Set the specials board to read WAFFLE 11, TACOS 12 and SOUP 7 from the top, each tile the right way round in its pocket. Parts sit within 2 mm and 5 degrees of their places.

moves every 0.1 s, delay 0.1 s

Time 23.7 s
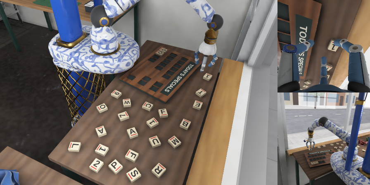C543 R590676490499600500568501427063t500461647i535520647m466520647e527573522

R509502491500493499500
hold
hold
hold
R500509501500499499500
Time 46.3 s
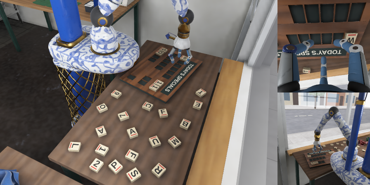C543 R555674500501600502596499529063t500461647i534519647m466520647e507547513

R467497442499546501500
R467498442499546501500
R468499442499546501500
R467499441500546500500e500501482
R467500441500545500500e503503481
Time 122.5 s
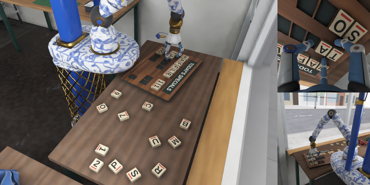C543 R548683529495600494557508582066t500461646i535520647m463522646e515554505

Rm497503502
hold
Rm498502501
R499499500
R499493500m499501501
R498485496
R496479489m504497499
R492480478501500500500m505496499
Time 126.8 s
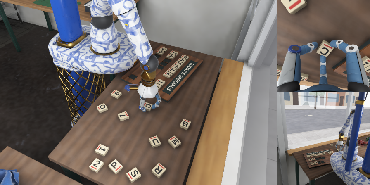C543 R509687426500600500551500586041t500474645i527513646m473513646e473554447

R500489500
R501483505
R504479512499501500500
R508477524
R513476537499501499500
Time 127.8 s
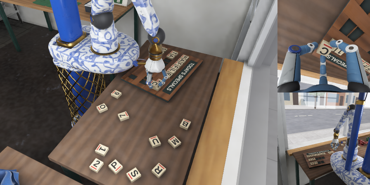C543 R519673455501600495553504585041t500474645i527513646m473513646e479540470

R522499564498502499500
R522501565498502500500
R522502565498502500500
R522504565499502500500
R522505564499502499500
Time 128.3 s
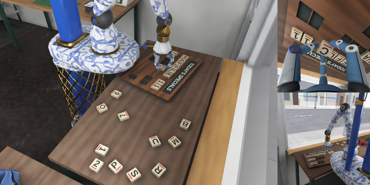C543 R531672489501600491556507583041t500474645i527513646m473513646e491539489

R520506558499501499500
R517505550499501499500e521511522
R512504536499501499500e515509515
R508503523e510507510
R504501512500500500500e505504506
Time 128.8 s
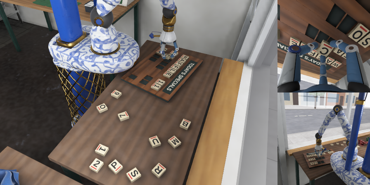C543 R540675517502599488558509581041t500474645i527513646m473513646e502543502

hold
hold
hold
R500500500
hold
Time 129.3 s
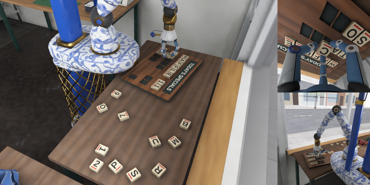C543 R541675520502599488558509581041t500474645i527513646m473513646e503544504

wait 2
R501510500501499500500
R502520500502499500500
R502520499502499500500
R501512500
R500505500
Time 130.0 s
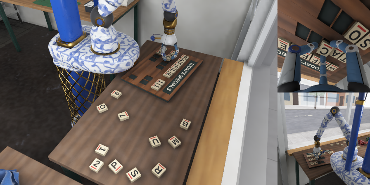C543 R542681520502599490557507582041t500474645i527513646m473513646e508548504

R500502501
R499501503
R499500504501500500500
R500501503505500501500
R500503500508500501500
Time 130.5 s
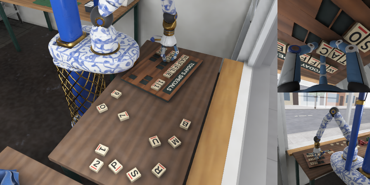C543 R542683521502600490557507582041t500474645i526512646m472512646e509549505

R500503497508500501500t500497501i497501499m505501499
R500503497507500501500t500491501i504505500m499505500
Rt500488501i508507500m495507500
Rt500490501i508508501m494508501
Rm493508501
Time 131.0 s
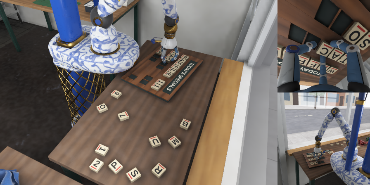C543 R542684520501600502557498582049t500467646i529515646m471514646e510550496

Ri505504500m494507501
Rt500499500i504503500m495506501
R500500500m495505501
R500494500i500500501
R500488499500501501500i499499500m496503501
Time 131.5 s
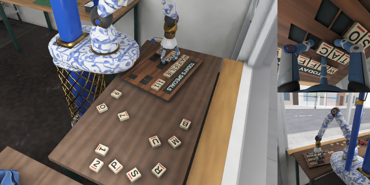C543 R542684520501600502557498582064t500461647i536521646m466520646e510550496

R498482495500505501500m501499500
R497480489500512500500i499499500m503497500
R494484479500523500500i499499500
R492489469500534500500
R489494460500544500500
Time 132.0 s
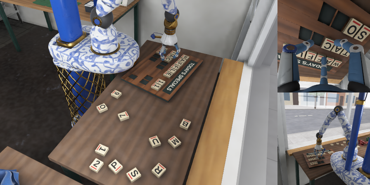C543 R541676516501600502571498570064t500461647i534520647m465521647e502545493

R487496454500550501500
R485497452500553501500
R484497451499554501500m500499500
R482497452499554501500
R481497453499554501500
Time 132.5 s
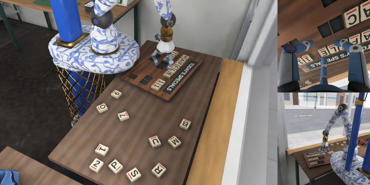C543 R534674492502600501599499488063t500461647i534520647m466520647e493540490

R479498454499554500500
R477498455499554500500
R475499457500554501500
R473499458500553501500
R469500459499553501500
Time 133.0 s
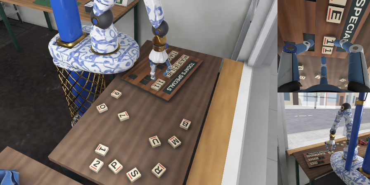C543 R522673468502600500543499410063t500461647i534520647m466520647e487538485

R467501461499554501500
R465502464500554501500
R462502466500554501500
R460502469499553501500
R459502472499553501500
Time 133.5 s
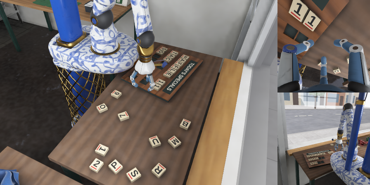C543 R504673448500600500448500415063t500461647i534520647m466520647e484538480

R457503473500554500500e492503484
R456504475500554500500e491504482
R455505477500553501500
R455504479500553501500
R454504479500553501500
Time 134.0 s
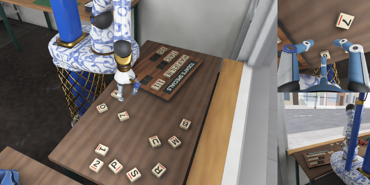C543 R481675434501600500400501496063t500461647i534520647m466520647e480540471

R454504480500552501500
R460504484500546501500
R467504487499538501500
R477503491499527501500
R485501494500516500500
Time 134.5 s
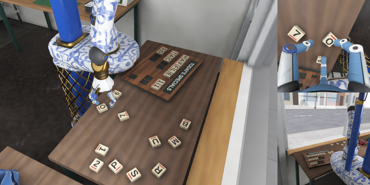C543 R459677425500600500434500575063t500461647i534520647m466520647e478544462

R493500497500507500500
hold
hold
hold
R502510501
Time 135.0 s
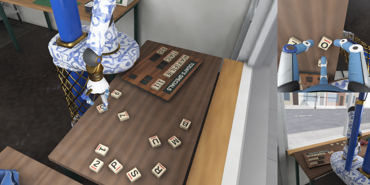C543 R455677423500600500446500584063t500461647i534520647m466520647e477545460

R503519501
R502521501
R501517501t500503500i498499500m503499500
R500512501t500508500i493496500m508496500
R500508500t500512500i490494500m511494500
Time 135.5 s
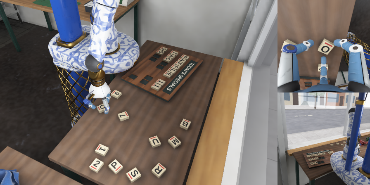C543 R456685424500600500446500584062t500461647i534519647m466519647e477550454

Rt500502500i498499500m503498500
R500501500t500505499i493496498m507496498
Ri493497497m507496497
Rt500506498i492496497m508496497
Ri493497498
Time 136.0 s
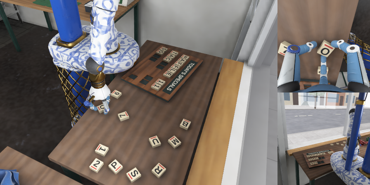C543 R456688424500600500446500584044t500471646i528515646m473514646e476551452

hold
R500496500
R500490500
R503485501500497500500
R506480503500492500500
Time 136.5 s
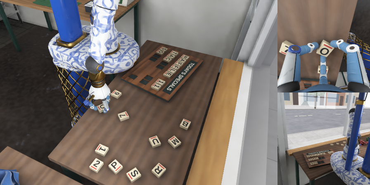C543 R456686424500600500445500584041t500475645i527513646m473513646e476550453

R514478505500482500500
R523478508500472500500
R532483512500461499500
R538490515501453499500
R542494516501448499500
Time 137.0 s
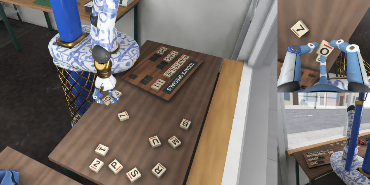C543 R465675427501600500417501556041t500475645i527513646m473513646e478542466

R544496518501446498500
R542496520501446498500
R541496521502446499500
R541496522502446499500e503497510
R540497524502447499500e503498509
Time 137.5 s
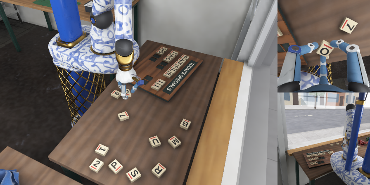C543 R487673437501600503407502462041t500475645i527513646m473513646e481539474

R538497526502447499500e505499509
R538498528502446500500e508500509
R536499530502447500500
R533499534502447500500
R530499536501447500500
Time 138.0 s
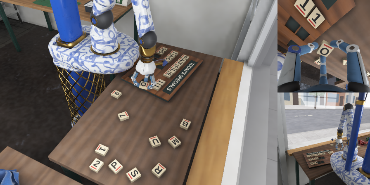C543 R508672451496600505481504402041t500475645i527513646m473513646e484539479

R528500537501446500500
R526501539501447501500
R523502540501447501500
R521502542501447501500
R519502543500447501500
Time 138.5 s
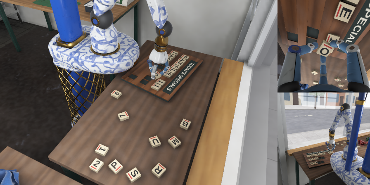C543 R522672471492600499571505430041t500475645i527513646m473513646e490539486

R517502543500447501500
R515503544500447501500
R513503544500447501500
R512504545500447500500
R511503542500451500500
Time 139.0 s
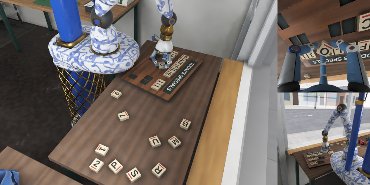C543 R531674494494599491598508521041t500475645i527513646m473513646e496540495

R509503535499458500500
R507502526499468500500
R504501518500479500500
R502500510501488500500
R501500504
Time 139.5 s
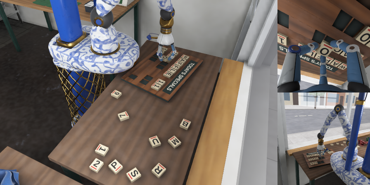C543 R536675511501599487562509578041t500475645i527513646m473513646e499542501

R501500500500499500500
R500500500
hold
hold
hold
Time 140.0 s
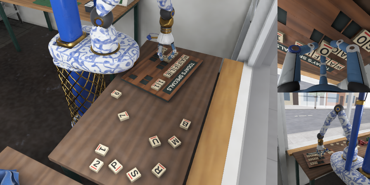C543 R536675512502599488558509581041t500475645i527513646m473513646e500542501

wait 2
R501512499501500499500
R501522499502500498500
R500521499
R499512500
R499506501
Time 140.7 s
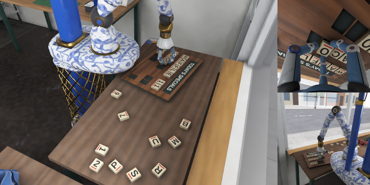C543 R536682511503599490559507581041t500475645i527513646m473513646e504545502

hold
R500501503501500500500
R499501504502500500500i493499499
R500502502505500501500
R500503500507500502500
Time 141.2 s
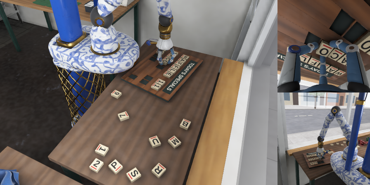C543 R536684513503600492558505581040t500475645i526512645m472512646e506546503

R500503497508500502500t500496501i498502500m505501499
R500503497507500501500t500491502i504506501m498505500
R500503498t500487502i507508501m494507501
Ri507508501m493508501
Ri508507502m492508502
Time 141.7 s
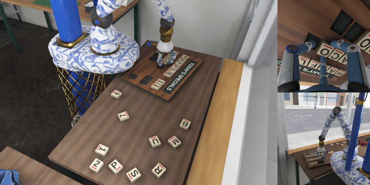C543 R536684512501600502559498581050t500465646i528515645m472514645e506548493

R501502500i508506502m492508502
Rt500499500i508506502
Rm493506502
Ri507505501m493505502
Rm493505502
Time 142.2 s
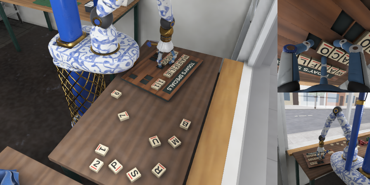C543 R536684512502600502558497581061t500461647i533520646m468520646e506548493

Ri506503501
R500500500
R500494500m494503502
R500487497500499501500i500499501m495501501
R500481491500498500500i496497500m501498500
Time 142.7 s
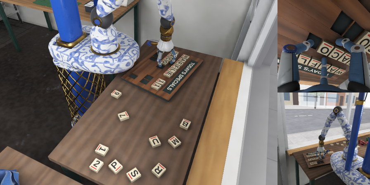C543 R536682512501600502558498581070t500461647i539523647m462524648e505547492

R501480480500495500500m504496499
R501485467500491500500i496498499m505497499
R502490454500488501500
R502494443500485501500e482503460
R502495437500484500500e480506458
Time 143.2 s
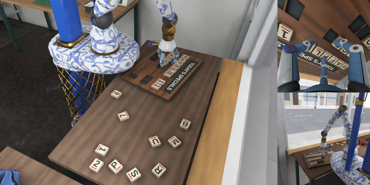C543 R537675496501600502546498589063t500461647i534520647m465520647e496544482

R502496435500483500500
R503497435499483500500
R503498435499483500500
R502499434499483499500
R502499435499483499500
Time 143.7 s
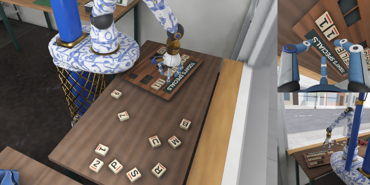C543 R538673462500600502516498599063t500461647i534520646m466520647e486548461

R502500435499483500500
R502501435499483500500
R502502435499483499500
R503503436499483499500
R503504436498483500500
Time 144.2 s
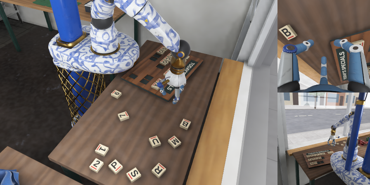C543 R539673427500600502486498599063t500461647i534520646m466520647e477560444

R503505435498483500500
R503505435499483499500
R503506435499483499500
R504506439498484499500
R504505449498486499500
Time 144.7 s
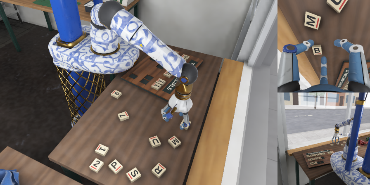C543 R539676393500600502457498590063t500461647i534520646m466520647e476578431

R503504460499489500500
R503503473499493500500
R503502485498496500500
R502500494
hold
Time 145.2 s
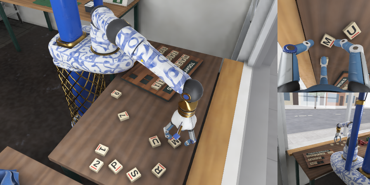C543 R540678377500600500444499583063t500461647i534520646m466520647e482592428

hold
hold
hold
hold
B498497500
B495491500
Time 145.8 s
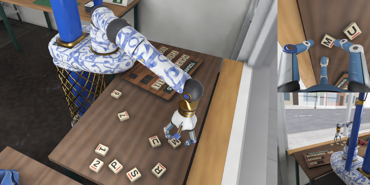C543 R540677377500600500444500583063t500461647i534520646m466520647e482592428

B492484500
B489478500
B486472499
B483467499
B481463499
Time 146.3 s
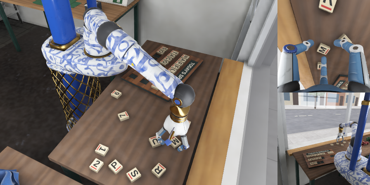C543 R531677369500600500444500583063t500461647i534520646m466520647e474592422

B479460500
B479459500
B479458500
B479458499
B480461499
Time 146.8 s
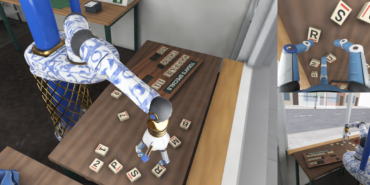C543 R511677354500600500444500583063t500461647i534520646m466520647e455592408

B481464499
B484469500
B486473500
B490479500
B493485500
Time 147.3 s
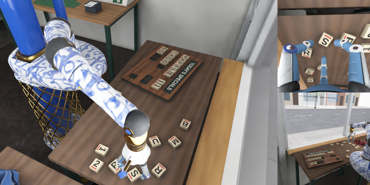C543 R496677343500600500444500583063t500461647i534520646m466520647e439592395

B496493500
hold
hold
hold
hold
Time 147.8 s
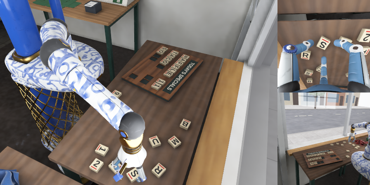C543 R493677341500600500444500583063t500461647i534520646m466520647e435592393

hold
R501501500
R504509499500499500500
R506517498500498500500
R505520498
R502518499t500503500i498498500m503498500
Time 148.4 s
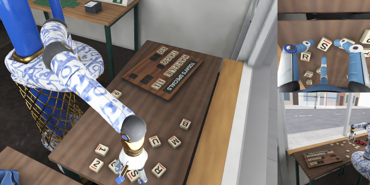C543 R495681340500600500443500582063t500461647i534520646m466520647e437595393

R500512500t500508500i493496500m508495500
R500508500t500512500i490494500m511493500
R500504500t500502500i499499500m502499499
Rt500504499i494497499m506496498
Rt500503498i493497497m507497497
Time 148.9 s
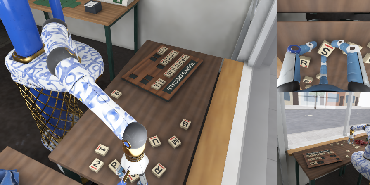C543 R495687340500600500443500582046t500470647i528516647m473515647e439599392

Rt500506499i492496498m508496498
Rt500504499
R500499500
R500494500
R500488501
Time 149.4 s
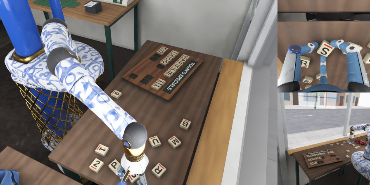C543 R495687340500600500443500582041t500475645i528514646m474513646e439599392

R501482506500501500500
R502479513500503500500
R505478525500506499500
R508479538500508499500
R510483551500511499500
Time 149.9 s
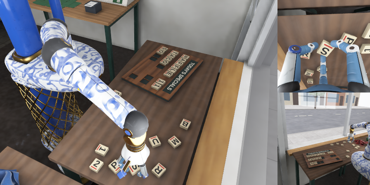C543 R497678346501600499447501585041t500475645i528514646m474513646e436589394

R512490560500513499500e497464515
R513494565501514499500
R514496566501514499500
R514496567500514499500
R514496566500514499500
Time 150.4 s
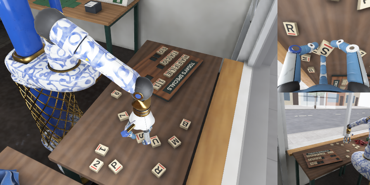C543 R503673376503600498467503594041t500475645i528514646m474513646e436570402

R514497566500514499500
R514498566500515499500
R514498566500514499500
R514498566500514499500e521487529
R514499565500514499500
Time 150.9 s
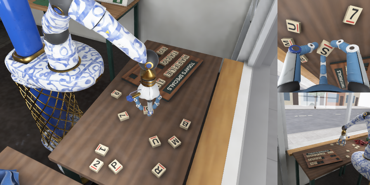C543 R510672411504600496493505600041t500475645i528514646m474513646e445558418

R513500565500514499500
R513501565499514499500
R514501566499515499500
R514502565499514500500
R514502565499514500500
